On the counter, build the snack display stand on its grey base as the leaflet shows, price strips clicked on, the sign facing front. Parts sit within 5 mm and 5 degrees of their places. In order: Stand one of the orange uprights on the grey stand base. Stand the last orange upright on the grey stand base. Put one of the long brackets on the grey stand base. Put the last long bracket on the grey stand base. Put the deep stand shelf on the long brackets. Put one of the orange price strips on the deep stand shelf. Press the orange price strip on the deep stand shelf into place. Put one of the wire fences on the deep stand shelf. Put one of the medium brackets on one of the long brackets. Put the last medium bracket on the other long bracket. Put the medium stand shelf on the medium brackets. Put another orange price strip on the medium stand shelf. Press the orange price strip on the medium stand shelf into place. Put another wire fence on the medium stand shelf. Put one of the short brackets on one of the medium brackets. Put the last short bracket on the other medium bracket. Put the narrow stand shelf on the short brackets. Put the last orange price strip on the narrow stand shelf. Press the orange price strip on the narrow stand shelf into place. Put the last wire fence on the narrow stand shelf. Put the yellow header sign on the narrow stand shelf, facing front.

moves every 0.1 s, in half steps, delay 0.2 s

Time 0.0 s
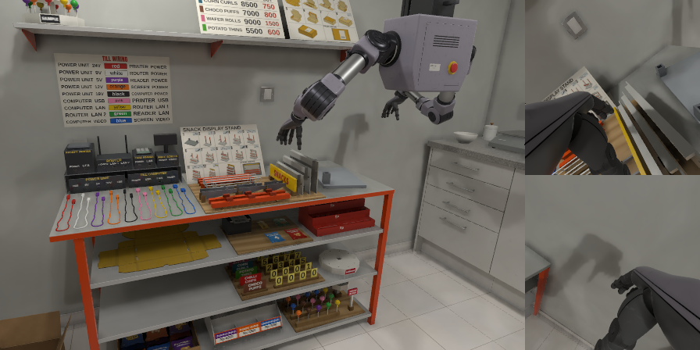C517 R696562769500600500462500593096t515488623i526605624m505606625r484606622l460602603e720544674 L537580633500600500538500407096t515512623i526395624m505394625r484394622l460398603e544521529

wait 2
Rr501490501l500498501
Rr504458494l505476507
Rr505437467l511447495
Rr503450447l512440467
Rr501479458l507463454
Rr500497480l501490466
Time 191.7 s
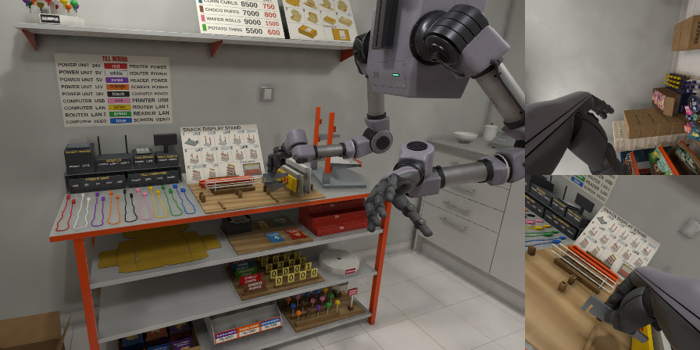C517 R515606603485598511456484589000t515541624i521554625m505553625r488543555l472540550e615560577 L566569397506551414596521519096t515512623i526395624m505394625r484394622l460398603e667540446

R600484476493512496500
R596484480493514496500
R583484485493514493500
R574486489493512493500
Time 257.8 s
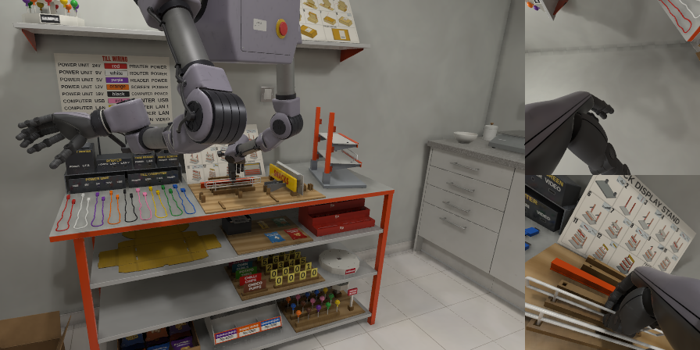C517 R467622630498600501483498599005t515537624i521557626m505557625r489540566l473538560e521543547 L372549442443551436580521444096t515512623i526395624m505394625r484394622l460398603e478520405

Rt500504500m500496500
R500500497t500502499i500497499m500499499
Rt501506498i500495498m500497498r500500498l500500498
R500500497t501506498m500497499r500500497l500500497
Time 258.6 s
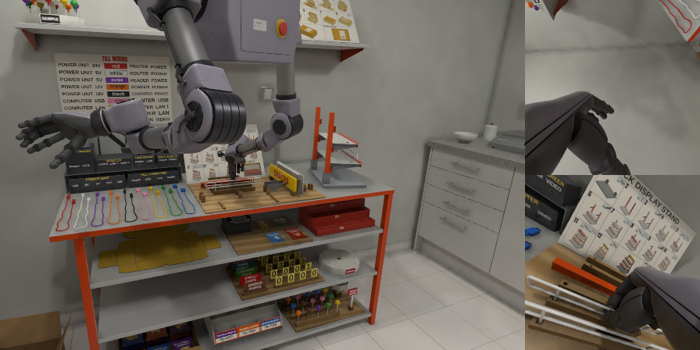C517 R467622629498600501483498599000t515541624i521551625m505550625r489540563l473538557e521543547 L372549442443551436580521444096t515512623i526395624m505394625r484394622l460398603e478520405

Rr500501498l500501498
hold
Rr500501499l500501499
R500498500r500501499
R500486500
R500470500
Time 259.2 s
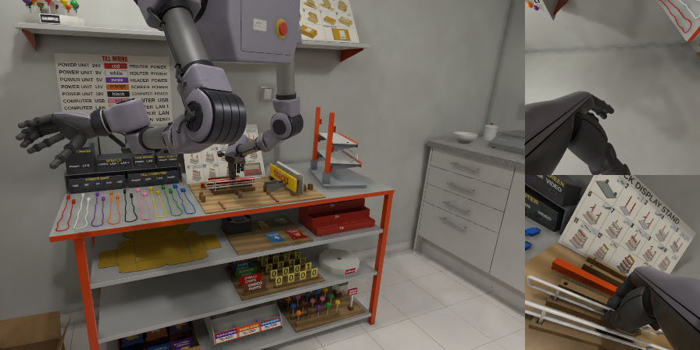C517 R467622629498600501483498599000t515541624i521551626m505550625r488541559l473539554e521543547 L372549442443551436580521444096t515512623i526395624m505394625r484394622l460398603e478520405

R500460500
R501458501
R504454507501502499500
R506446517t501504499i500496499r500500501
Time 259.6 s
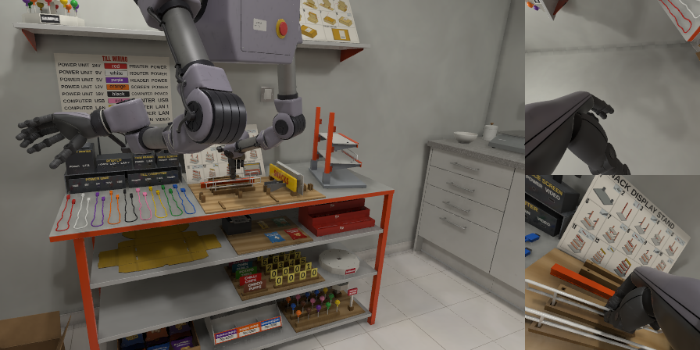C517 R467616629498600501483498599000t515541624i521551626m505550625r488542559l473539554e523543546 L372549442443551436580521445096t515512623i526395624m505394625r484394622l460398603e478520405

R510436530504506499500
R514424542504510499500t501506498i500495498
R517420548506512497500t501507498
R518414555506512497500r500500499
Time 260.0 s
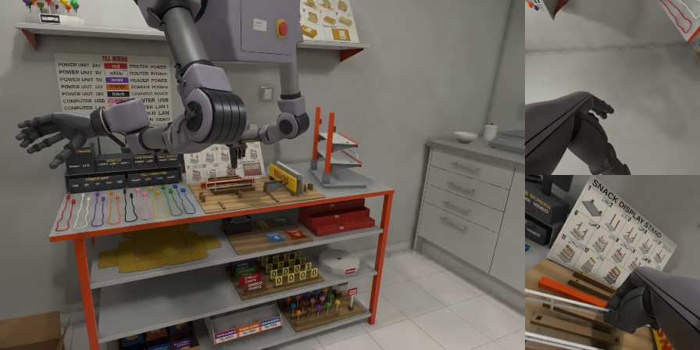C517 R469604634499600504487496599000t515540624i521550626m505550625r488542560l473539554e527543547 L372549442443551436580521444096t515512623i526395624m505394625r484394622l460398603e478520405

R520416554507514499500i500498499
R521412555508516497500
R523414551508516497500
R521414550507516499500
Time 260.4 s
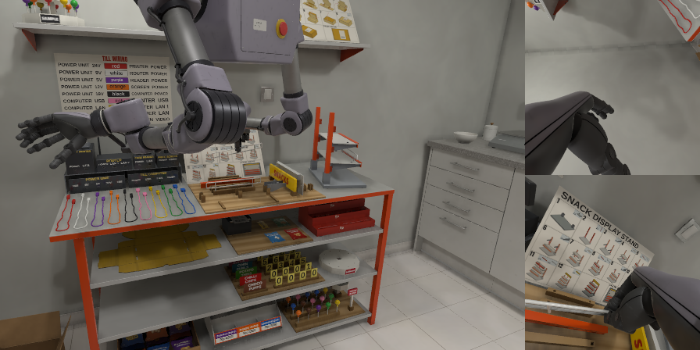C517 R473586645501600508496492600000t514539625i521549625m505549625r488542559l473539554e531541556 L372549442443551436580521444096t515512623i526395624m505394625r484394622l460398603e478520405

R523414548507516499500
R523410548508516497500
R524410544507518499500
R525408542508518500500
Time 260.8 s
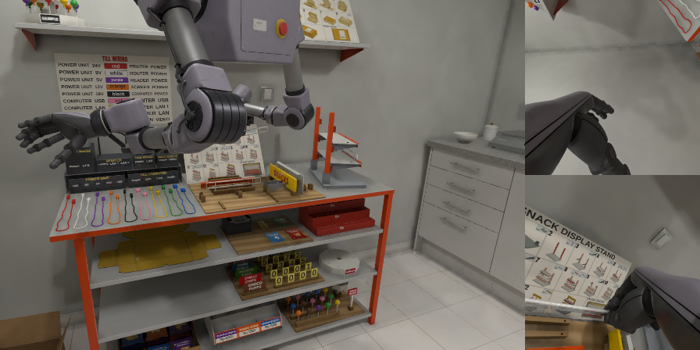C517 R478568655503599514508486599000t514539625i521549625m505549625r488542559l473539554e534537567 L372549442443551436580521444096t515512623i526395624m505394625r484394622l460398603e478520405

R524410538507518499500
R524412535507518499500
R523420531504516501500
R521432527503514500500
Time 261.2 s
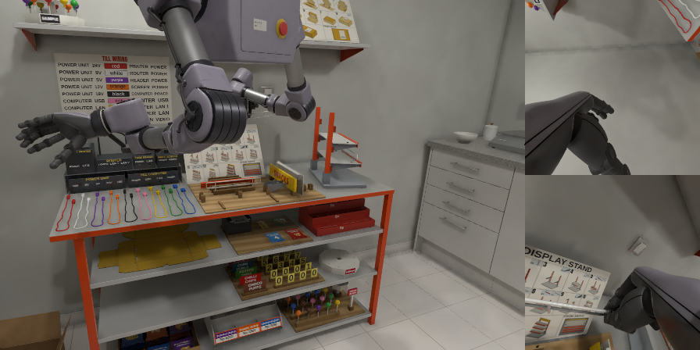C517 R483549664505598518520481596000t514539625i521549625m505549625r488542559l473539554e536531580 L372549442443551436580521444096t515512623i526395624m505394625r484394622l460398603e478520405

R516446521499512499500
R510462516497508500500
R507480510497504500500
Rt503509497i500499500
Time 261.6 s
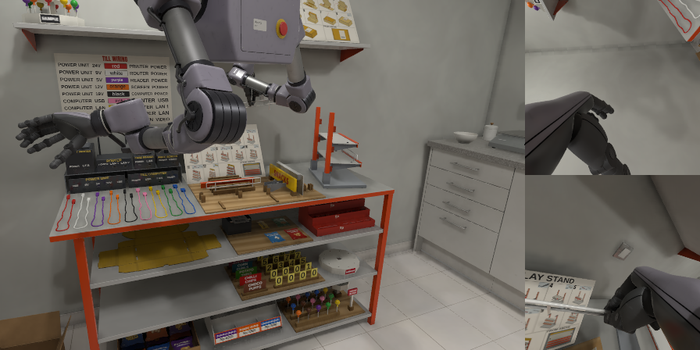C517 R486536669506598519530480593000t514539625i521549625m505549625r488542559l473539554e537524590 L372549442442551436580521444096t515512623i526395624m505394625r484394622l460398603e478520405

hold
R500500500
Rt501507498i500495498m500498499
B504499494
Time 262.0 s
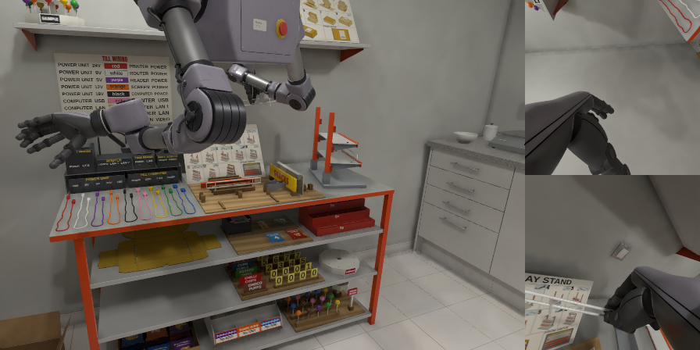C517 R487534670506598518531481593000t515541624i521551626m505550625r488542559l473539554e538522592 L372549442443551436580521444096t515512623i526395624m505394625r484394622l460398603e478520405

B511498484
Ri500497499 B519497471
Ri500498500 B527496459
B533495449
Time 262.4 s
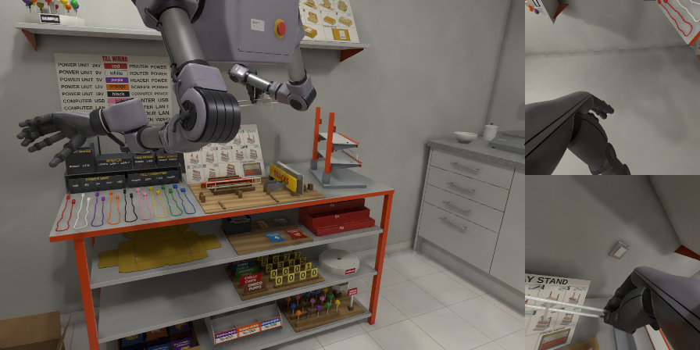C517 R491534672507598518533481592000t514540625i521549625m505549625r488542559l473539554e538522592 L369549448441551438579521442096t515512623i526395624m505394625r484394622l460398603e475520406

Ri500496498 B539494440
B544493433
B549492426
B551491423
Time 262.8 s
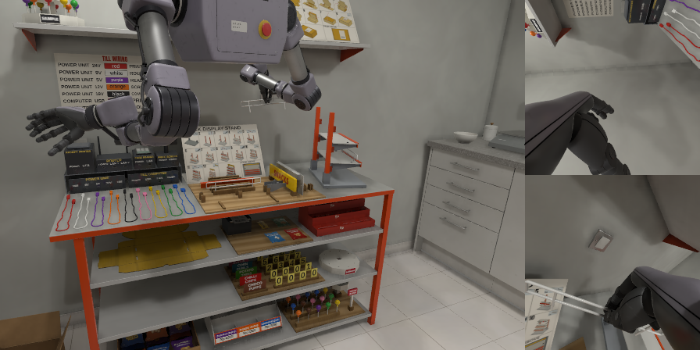C517 R509534680509598516547481586000t515541624i521550625m505549625r488542559l473539554e543522594 L354549477432551448569521431096t515512623i526395624m505394625r484394622l460398603e455520419

B553490420
B552490420
B551490421
B550491423
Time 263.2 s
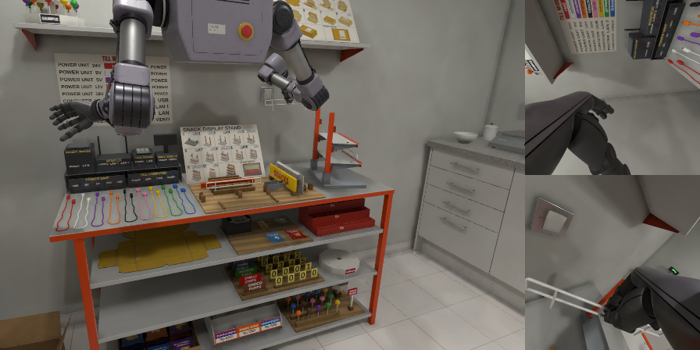C517 R537534687513598514565481573000t515541624i521550625m505549625r488542559l473539554e551522595 L340549525422551464552521417096t515512623i526395624m505394625r484394622l460398603e425520444

B548492427
B544493433
B538493442
B532495451
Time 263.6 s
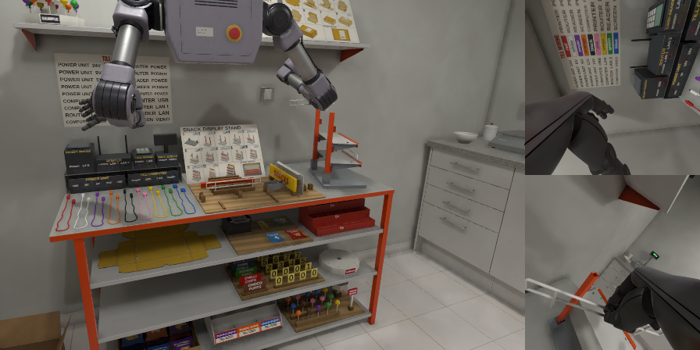C517 R565534687515598511580481558000t515541624i521550625m505549625r488542559l473539554e559522595 L337549571416551482532521408096t515512623i526395624m505394625r484394622l460398603e403520475

B524496463
B516498475
B508499487
hold
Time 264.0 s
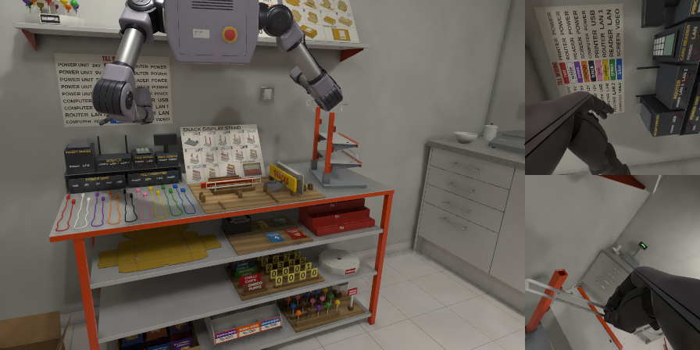C517 R582534685517598509586481547000t515541624i521550625m505549625r488542559l473539554e565522593 L341549600414551493520521404096t515512623i526395624m505394625r484394622l460398603e393520498

hold
hold
hold
hold
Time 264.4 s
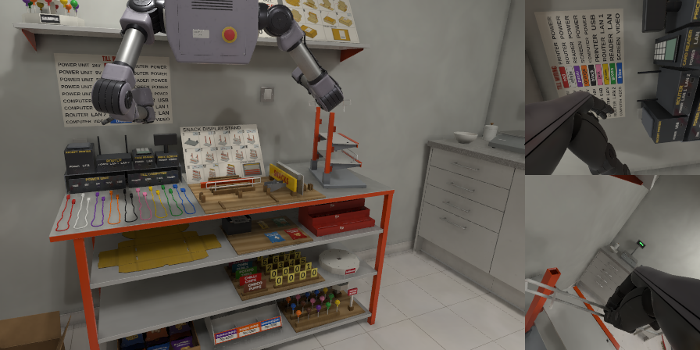C517 R584534684517598508587481545000t515541624i521550625m505549625r488542559l473539554e565522593 L342549602414551495519521404096t515512623i526395624m505394625r484394622l460398603e391520501

R506512494499506501500
R513524490497512506500
R524538487496520507500
R535544487496526507500
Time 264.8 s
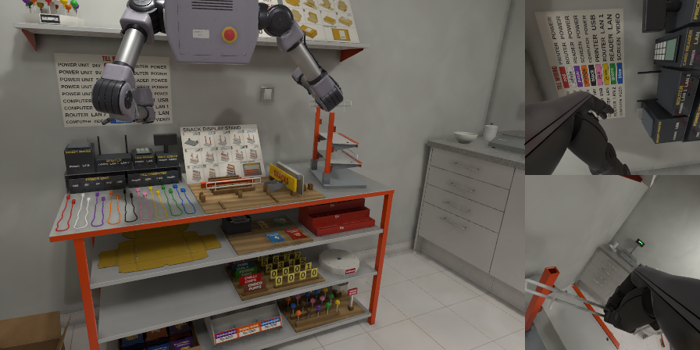C517 R584536683517598507589482543000t515541624i521550625m505549625r488542559l473539554e565523593 L342549602414551495519521404096t515512623i526395624m505394625r484394622l460398603e391520501

R545552492494530508500
R557554497494532508500
R559550506497534508500
R559546511499536507500
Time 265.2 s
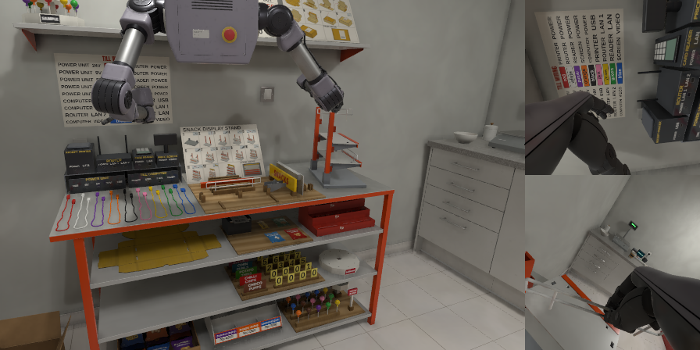C517 R592546681511599501596489526000t515541624i521550625m505549625r488542559l473539554e565522594 L342549602414551495519521404096t515512623i526395624m505394625r484394622l460398603e391520501

R555542518501536510500
R547538521504534510500
R535532524507534510500
R525528525507532510500
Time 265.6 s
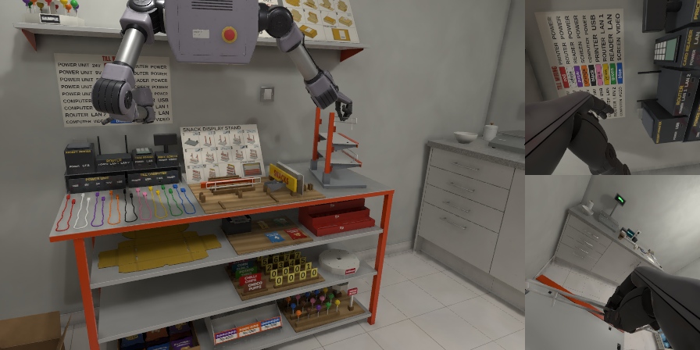C517 R604555684503600498600497501000t515541624i521550625m505549625r488542559l473539554e562521603 L342549602414551495519521404096t515512623i526395624m505394625r484394622l460398603e391520501

R513522524508528511500
R506518520508524508500
R501516513507518507500
R499514510504512504500
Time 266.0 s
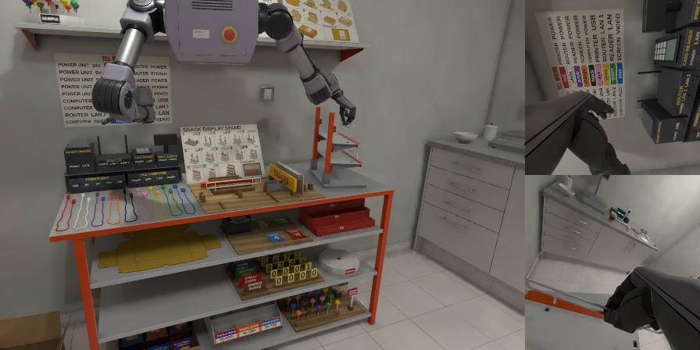C517 R608561689495600503598505479000t515541624i521550625m505549625r488542559l473539554e558519614 L342549602414551495519521404096t515512623i526395624m505394625r484394622l460398603e391520501

R500508506501508501500
hold
hold
hold
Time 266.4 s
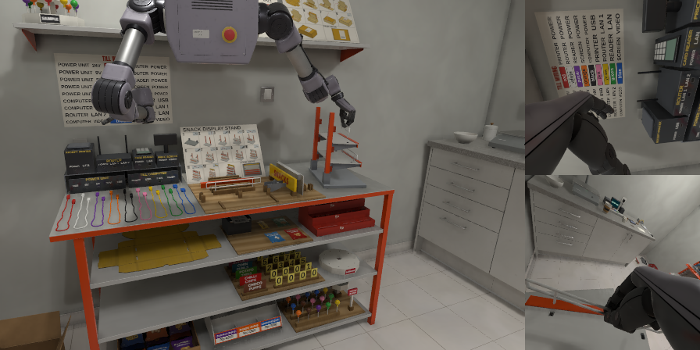C517 R608564690493600506595509471000t515541624i521550625m505549625r488542559l473539554e556517618 L342549602414551495519521404096t515512623i526395624m505394625r484394622l460398603e391520501

hold
hold
hold
hold
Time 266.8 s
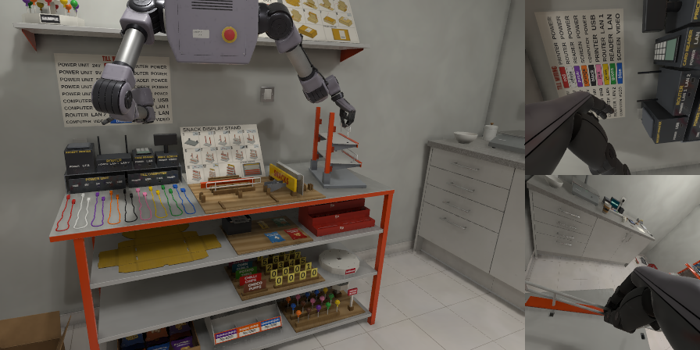C517 R608564690493600506595508471000t515541624i521550625m505549625r488542559l473539554e556517618 L342549602414551495519521404096t515512623i526395624m505394625r484394622l460398603e391520501

hold
hold
hold
R500498500497496500500
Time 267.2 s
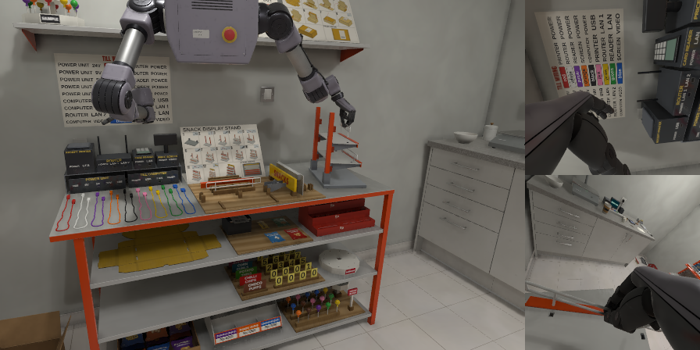C517 R608564690493600506595508471000t515541624i521550625m505549625r488542559l473539554e556517618 L342549602414551495519521404096t515512623i526395624m505394625r484394622l460398603e391520501

R500498500494492500500
R499498501492488500500
R499500501492488500500
R497500500492490500500
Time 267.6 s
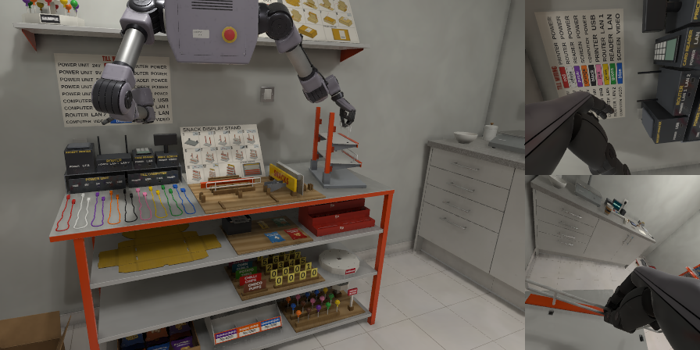C517 R608563690493600503596508474000t515541624i521550625m505549625r488542559l473539554e555517619 L342549602414551495519521404096t515512623i526395624m505394625r484394622l460398603e391520501

R499498499492492500500
R500498500494494500500
hold
hold
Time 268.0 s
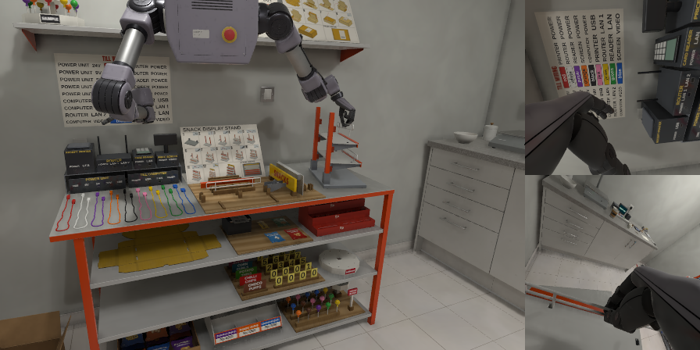C517 R608563690493600497598506480000t515541624i521550625m505549625r488542559l473539554e555517620 L342549602414551495519521404096t515512623i526395624m505394625r484394622l460398603e391520501

hold
hold
hold
hold
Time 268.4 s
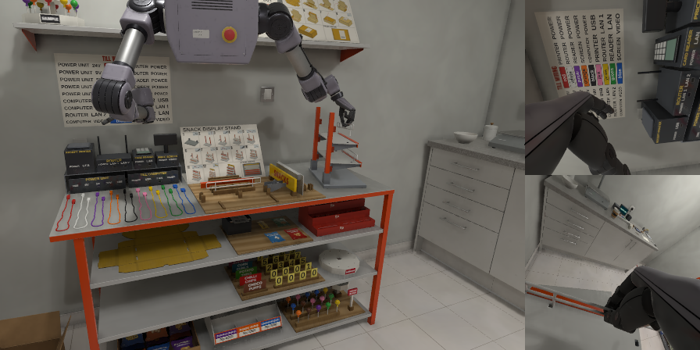C517 R608563690493600496598506481000t515541624i521550625m505549625r488542559l473539554e554516620 L342549602414551495519521404096t515512623i526395624m505394625r484394622l460398603e391520501

hold
hold
hold
hold
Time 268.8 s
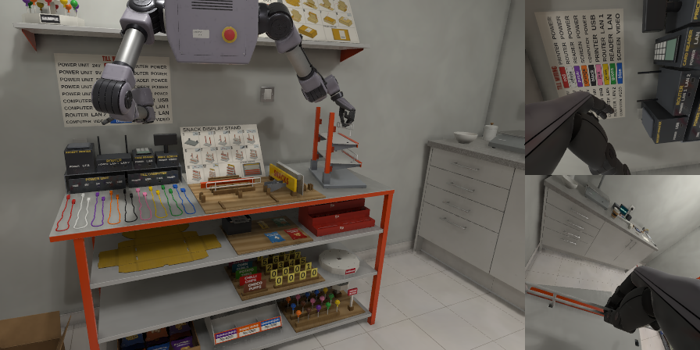C517 R608563690493600496598506481000t515541624i521550625m505549625r488542559l473539554e554516620 L342549602414551495519521404096t515512623i526395624m505394625r484394622l460398603e391520501

hold
hold
hold
hold
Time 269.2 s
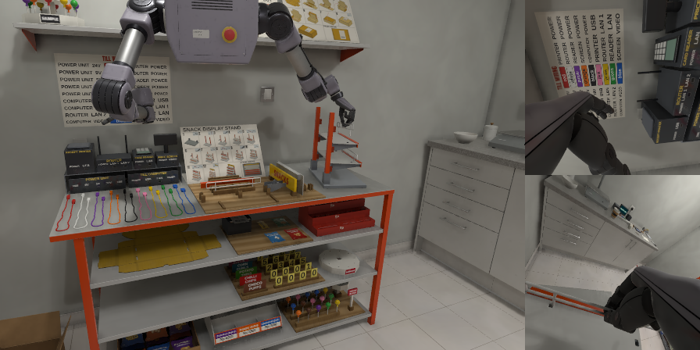C517 R608563690493600496598506481000t515541624i521550625m505549625r488542559l473539554e554516620 L342549602414551495519521404096t515512623i526395624m505394625r484394622l460398603e391520501

R499504499
R499512499503502500500
R497518500
R497520500
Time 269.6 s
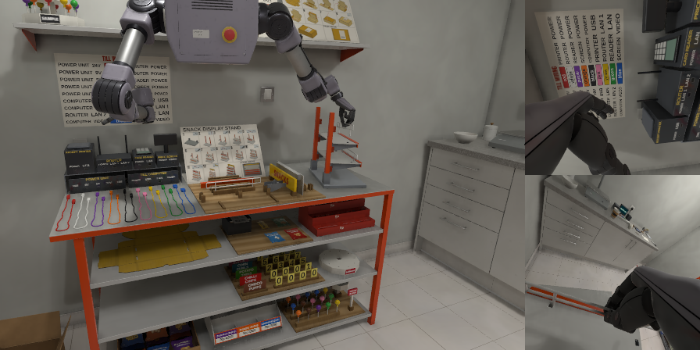C517 R608564690493600496598506481000t515541624i521550625m505549625r488542559l473539554e554517620 L342549602414551495519521404096t515512623i526395624m505394625r484394622l460398603e391520501

R496522501
R494522500
R496512499
hold
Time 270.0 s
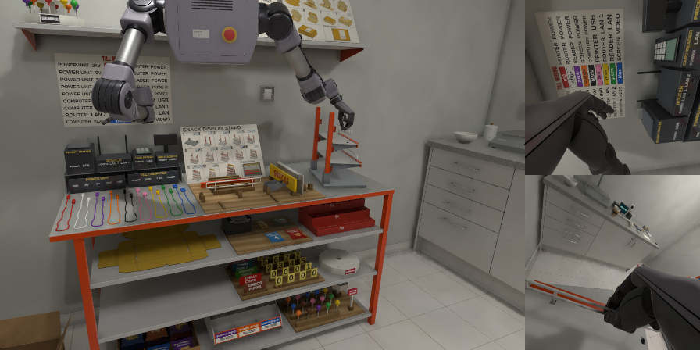C517 R607569690493600497598507480000t515541624i521550625m505549625r488542559l473539554e553518620 L342549602414551495519521404096t515512623i526395624m505394625r484394622l460398603e391520501

hold
R500500500
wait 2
Rt501503499i500499500m500501500r500499503l500499502
Rt500499500i500502500m500502500r500499505l500499504
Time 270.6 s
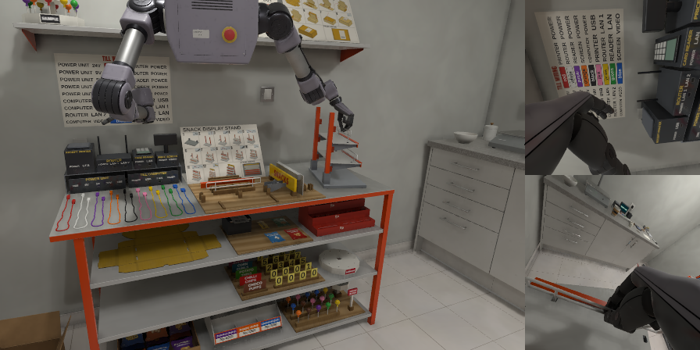C517 R607569690493600498598506480000t515541624i521550625m505549625r488542559l473539554e553518620 L342549602414551495519521404096t515512623i526395624m505394625r484394622l460398603e391520501

Rt500496500i500505500m500505500r500499505l500499504
Rt500493500i501510501m500508500r500499504l500500503
Rt500491500i501510500m500512500l500500502
hold
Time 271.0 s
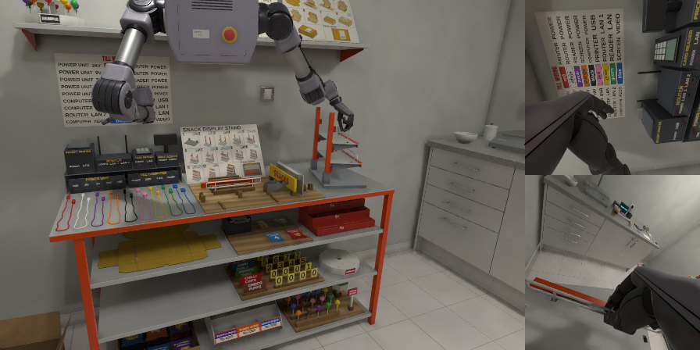C517 R606569690493600498598506480000t515539624i521554625m505553625r489540564l473538558e553518620 L342549602414551495519521404096t515512623i526395624m505394625r484394622l460398603e391520501

Rm500505500r500500501
hold
Ri500501500
hold
hold
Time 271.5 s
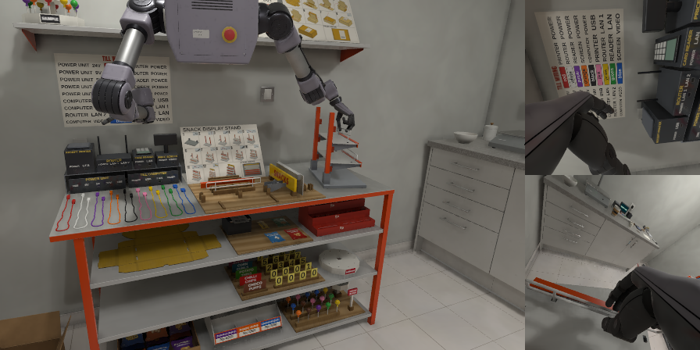C517 R607569690493600498598506480017t514531624i522563625m505563625r489540566l473538559e553518620 L342549602414551495519521404096t515512623i526395624m505394625r484394622l460398603e391520501

R500504503497498500500
R500506506494498500500
R497508508494498500500m500499501
R499508507494500500500
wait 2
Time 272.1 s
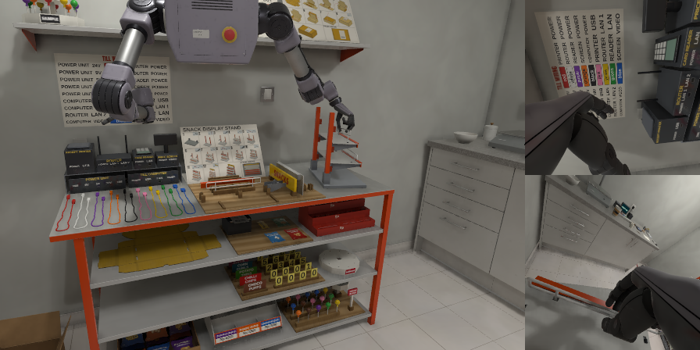C517 R606570691493600495598506481018t514531624i522563625m505563625r489540566l473538559e551517623 L342549602414551495519521404096t515512623i526395624m505394625r484394622l460398603e391520501

R500500500
Rt501503500i500496500m500496500
Rt501505500i500495500m500494500
Ri500495500m500494499
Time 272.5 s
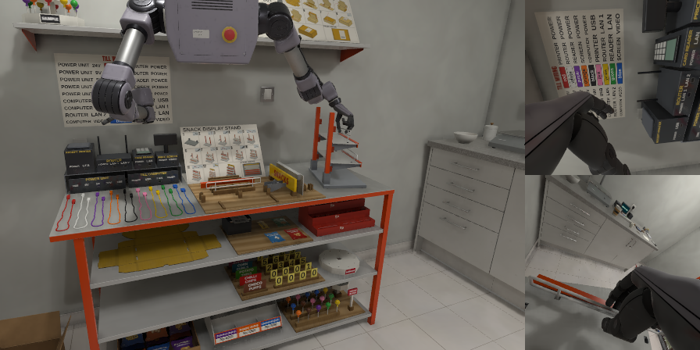C517 R606571691493600493598505481017t514531624i522563625m505563626r489540566l473538559e550516624 L342549602414551495519521404096t515512623i526395624m505394625r484394622l460398603e391520501

Rt500504500i499495500m500494499
Rt500504500i499495500m500499500
Rt500504500i499494500
Rt500504500i500495500
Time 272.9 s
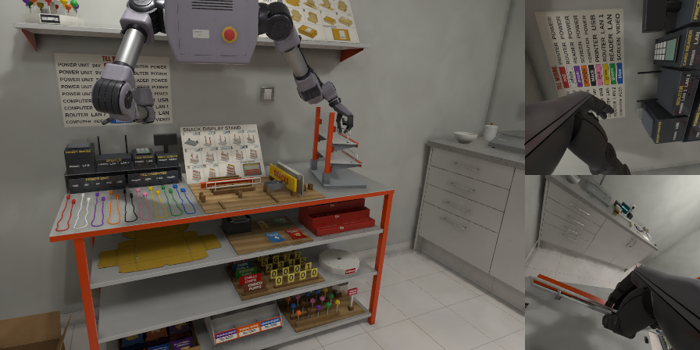C517 R606571691493600493598505481006t515536624i521557626m505556625r489540566l473538559e550516624 L342549602414551495519521404096t515512623i526395624m505394625r484394622l460398603e391520501

Rt500504500
Rt500501499i500498499m500499499
Rt500505498i500496498m500495498r500500498l500500499
Rt500506498i500496498r500500497l500500497
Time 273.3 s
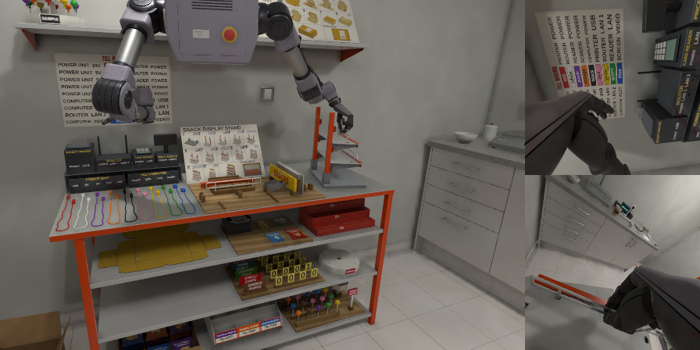C517 R606571691493600493598505481000t515540625i521552626m505556626r489540566l473538559e550516624 L342549602414551495519521404096t515512623i526395624m505394625r484394622l460398603e391520501

Rt500504499i500497499m500497500r500500497
Rr500500497l500500498
Rr500501498l500501498
R501500501500498500500r500501498
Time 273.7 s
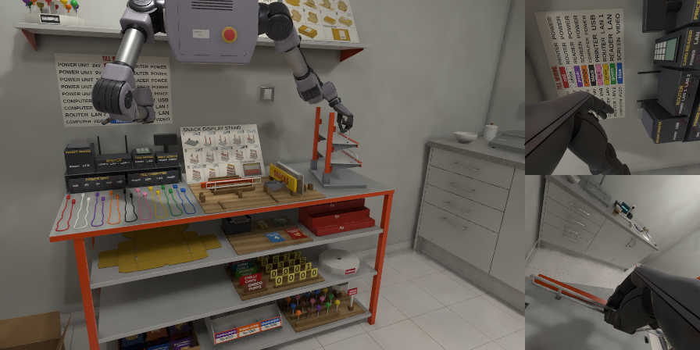C517 R606571691493600493598505481000t515541624i521551625m505552624r489540563l473538557e550516624 L342549602414551495519521404096t515512623i526395624m505394625r484394622l460398603e391520501

R504500501
R508500500500496500500
R508500500501496501500
R507500499501496501500
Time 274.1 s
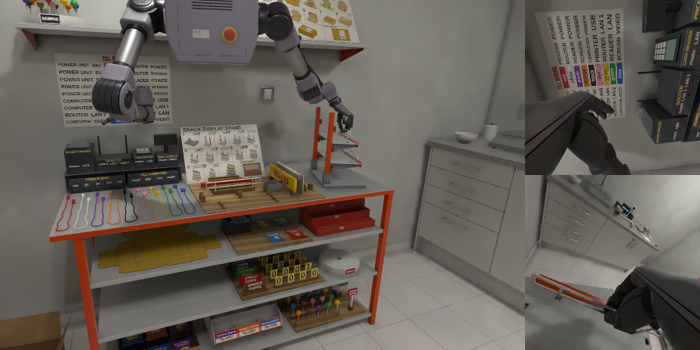C517 R607571691493600493598506482000t515541624i521551625m505552625r489541561l473539555e550516625 L342549602414551495519521404096t515512623i526395624m505394625r484394622l460398603e391520501

R506500500503496500500
R506502500501496499500t501503499
R507502501500496500500
R507500501500496500500t501505499i500495499
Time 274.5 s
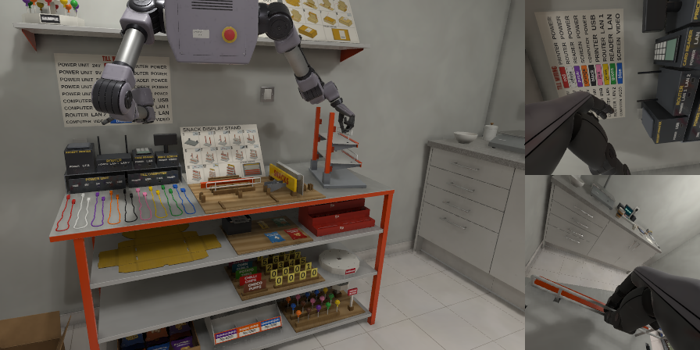C517 R608571691493600494599506485000t515541624i521551625m505552625r489541561l473539555e551516623 L342549602414551495519521404096t515512623i526395624m505394625r484394622l460398603e391520501

R508500500503496500500r500501499l500500499
hold
R503500500500498500500i500495498m500499499
Rt501506498i500495498r500500499
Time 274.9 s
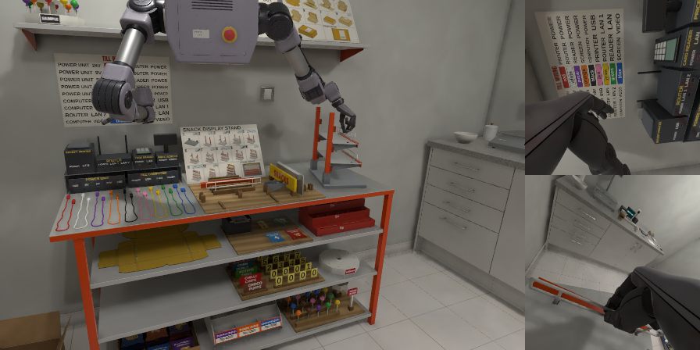C517 R610572691493600495599506488000t515541624i521551626m505552625r488541560l473539554e552516623 L342549602414551495519521404096t515512623i526395624m505394625r484394622l460398603e391520501

hold
Rm500499500
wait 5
R499500499503500500500
R499502496
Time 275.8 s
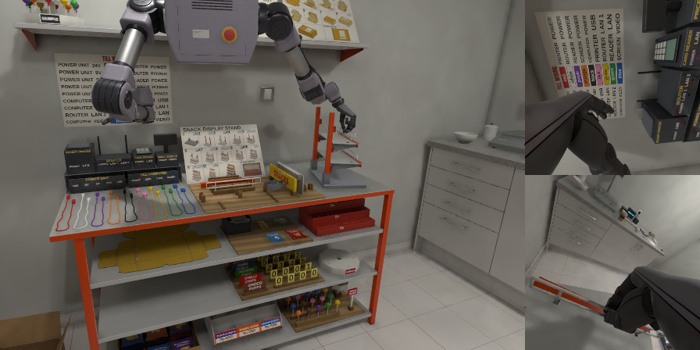C517 R610572691493600494599506489000t514541624i521550625m505551624r488542559l473539554e552516623 L342549602414551495519521404096t515512623i526395624m505394625r484394622l460398603e391520501

R499502496504500501500
R497502497506502500500
R497502497506502500500
R496504496t501504499i500496499
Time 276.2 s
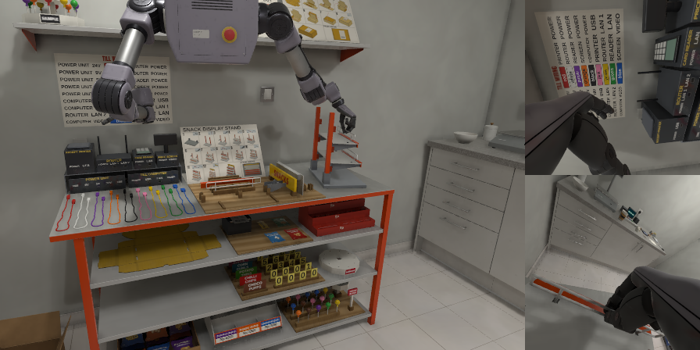C517 R610572691493600497599507489000t514541624i521550625m505551624r488542559l473539554e553517621 L342549602414551495519521404096t515512623i526395624m505394625r484394622l460398603e391520501

R494502497503500500500r500500501
R492504497503500500500
Rl500500501
hold
